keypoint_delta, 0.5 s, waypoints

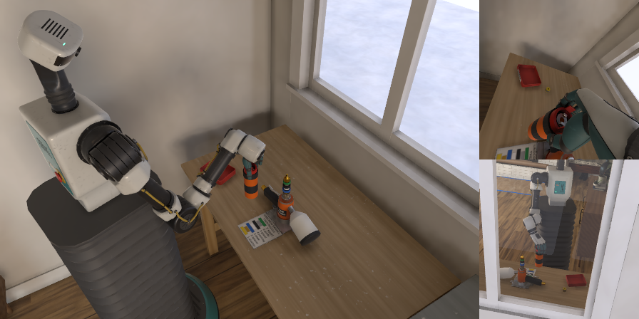R -13 969 1026, -1 100 0, 2 0 100, 49, tips 15 15 124, 21 78 125, 3 79 126, -13 71 122, -27 74 109. Base. Camera 1213, -3 66 75, 100 5 0

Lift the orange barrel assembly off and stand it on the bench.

R489597502501499515500499485t503540488i499476495m501486497r501495499l500500500 B500500500
